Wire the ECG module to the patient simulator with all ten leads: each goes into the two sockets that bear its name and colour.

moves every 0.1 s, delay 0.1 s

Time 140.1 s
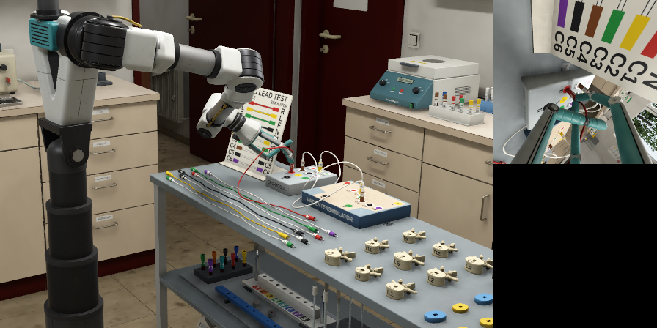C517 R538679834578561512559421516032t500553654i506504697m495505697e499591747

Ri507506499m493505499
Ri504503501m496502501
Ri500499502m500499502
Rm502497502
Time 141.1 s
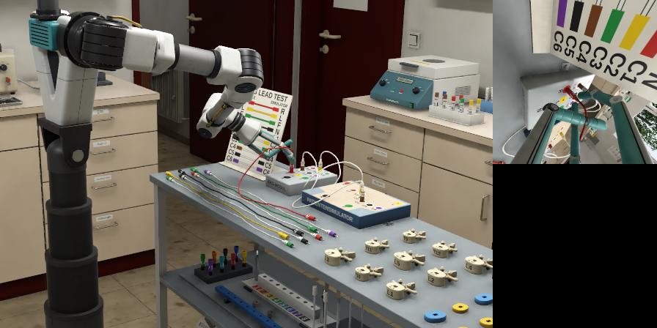C517 R538679834578561512559421516041t500553654i511506700m488507699e499591747

R489488498500499501500
R479476496500498501500
R467461494499497502500e510477492
R460453492498496503500e511469491
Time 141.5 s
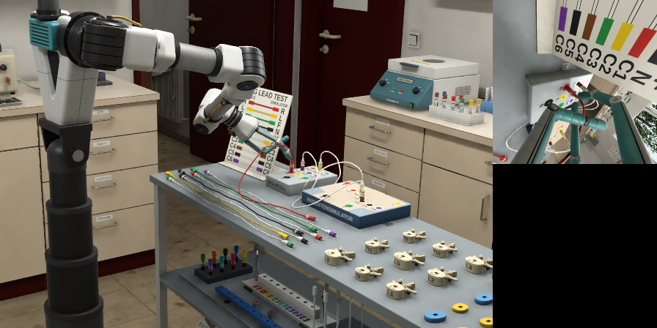C517 R533674834577562514560422517040t500553654i511506700m488507699e500589746

R460451487496491506500e515464483
R468456480492486508500e518462473
R484469473488481511500e521463461
R499483470485478513500
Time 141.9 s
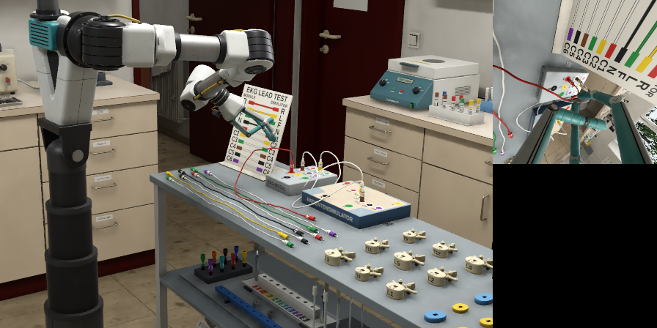C517 R520657828569570520562429533040t500553654i511506700m488507699e507574736

R508493469483476515500
R511496470483475515500
R511496470483475515500
R511496471483475514500e506473463
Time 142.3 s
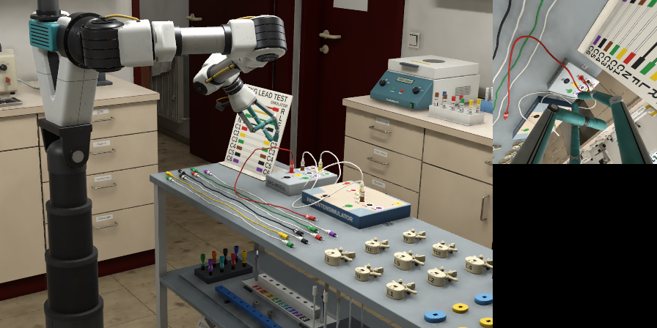C517 R522657818551583522560447561040t500553654i511506700m488507699e512566723

R512496472483475514500e504476468
R512496472483475514500e502480474
R512497472483475515500e501485480
R511498472483475514500e500488488
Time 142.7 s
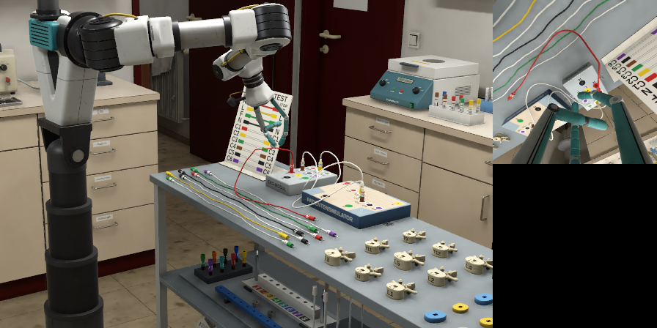C517 R526657806527595515541475588040t500553654i511506700m488507699e514557709

R511499472482474513500e499491498
R510502473481474511500e498493505
R509504473480474509500
R508507472480474506500
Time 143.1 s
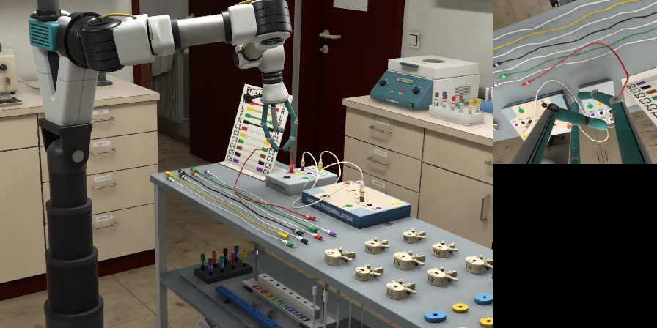C517 R529658795511599499513500599040t500553654i511506700m488507699e513554710

R508509472479474503500
R508512471479474501500
R507515472479474498500
R506518472479474496500
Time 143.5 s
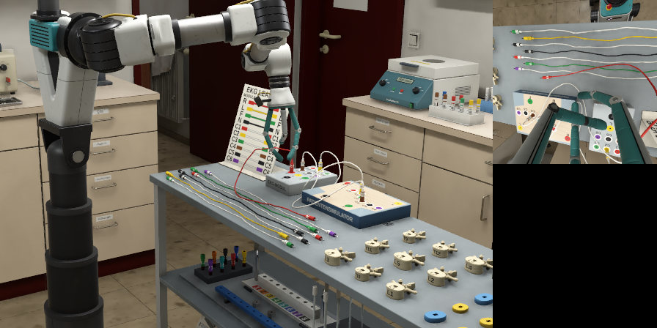C517 R532662783512597478481524595040t500553654i511506700m488507699e513555716

R506519472480473494500
R505520472480473493500e500517509
R505521471480474492500e502528503
R505524470481475493500e503533498
